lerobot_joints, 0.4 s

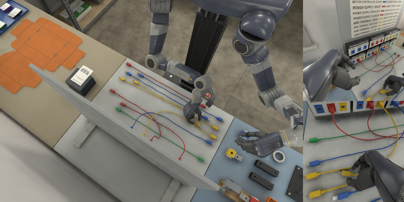R joints -29 31 -51 83 -6 -90 124, 365 194 23, 6 53 -84, 80 -53 -27, 13, tips 15 27 124, 14 68 126, 7 43 74, -10 40 66, -21 40 59. L joints 74 52 -30 86 91 -104 -8, 425 375 271, -3 -61 -79, -95 26 -16, 12, tips 15 -28 124, 15 -66 125, 7 -44 74, -10 -40 66, -21 -39 60. Torso joints 530. Base. Camera 739 180 1056, -31 -23 -92, -54 84 -3
{"right_j1.pos": -28.5, "right_j2.pos": 31.3, "right_j3.pos": -51.4, "right_j4.pos": 83.4, "right_j5.pos": -6.2, "right_j6.pos": -90.2, "right_j7.pos": 124.0, "right_grip.pos": 14, "right_thumb_x.pos": 15.5, "right_thumb_y.pos": 27.4, "right_thumb_z.pos": 124.3, "right_index_x.pos": 14.5, "right_index_y.pos": 67.6, "right_index_z.pos": 125.8, "right_middle_x.pos": 6.6, "right_middle_y.pos": 43.3, "right_middle_z.pos": 73.9, "right_ring_x.pos": -10.0, "right_ring_y.pos": 40.2, "right_ring_z.pos": 66.2, "right_little_x.pos": -21.0, "right_little_y.pos": 39.6, "right_little_z.pos": 59.0, "left_j1.pos": 73.6, "left_j2.pos": 52.3, "left_j3.pos": -30.4, "left_j4.pos": 86.2, "left_j5.pos": 91.5, "left_j6.pos": -104.5, "left_j7.pos": -7.6, "left_grip.pos": 12, "left_thumb_x.pos": 15.2, "left_thumb_y.pos": -27.8, "left_thumb_z.pos": 124.2, "left_index_x.pos": 15.2, "left_index_y.pos": -65.9, "left_index_z.pos": 125.3, "left_middle_x.pos": 6.7, "left_middle_y.pos": -43.6, "left_middle_z.pos": 74.2, "left_ring_x.pos": -10.1, "left_ring_y.pos": -40.2, "left_ring_z.pos": 65.8, "left_little_x.pos": -21.3, "left_little_y.pos": -39.1, "left_little_z.pos": 59.7, "t1.pos": 530.1, "forward.pos": 0.0, "left.pos": 0.0, "turn_left.pos": 0.0}

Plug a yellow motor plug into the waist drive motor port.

{"right_j1.pos": -20.6, "right_j2.pos": 28.2, "right_j3.pos": -56.7, "right_j4.pos": 91.8, "right_j5.pos": -8.5, "right_j6.pos": -86.6, "right_j7.pos": 114.1, "right_grip.pos": 13, "right_thumb_x.pos": 15.3, "right_thumb_y.pos": 27.5, "right_thumb_z.pos": 124.3, "right_index_x.pos": 14.4, "right_index_y.pos": 66.1, "right_index_z.pos": 125.9, "right_middle_x.pos": 6.4, "right_middle_y.pos": 43.7, "right_middle_z.pos": 73.6, "right_ring_x.pos": -10.1, "right_ring_y.pos": 40.2, "right_ring_z.pos": 66.0, "right_little_x.pos": -21.5, "right_little_y.pos": 39.6, "right_little_z.pos": 58.4, "left_j1.pos": 73.6, "left_j2.pos": 52.3, "left_j3.pos": -30.4, "left_j4.pos": 86.3, "left_j5.pos": 91.5, "left_j6.pos": -104.5, "left_j7.pos": -7.5, "left_grip.pos": 12, "left_thumb_x.pos": 14.8, "left_thumb_y.pos": -27.0, "left_thumb_z.pos": 124.1, "left_index_x.pos": 15.1, "left_index_y.pos": -65.6, "left_index_z.pos": 125.3, "left_middle_x.pos": 6.6, "left_middle_y.pos": -43.6, "left_middle_z.pos": 74.4, "left_ring_x.pos": -10.1, "left_ring_y.pos": -40.2, "left_ring_z.pos": 65.8, "left_little_x.pos": -21.3, "left_little_y.pos": -38.8, "left_little_z.pos": 59.9, "t1.pos": 529.6, "forward.pos": 0.0, "left.pos": 0.0, "turn_left.pos": 0.0}
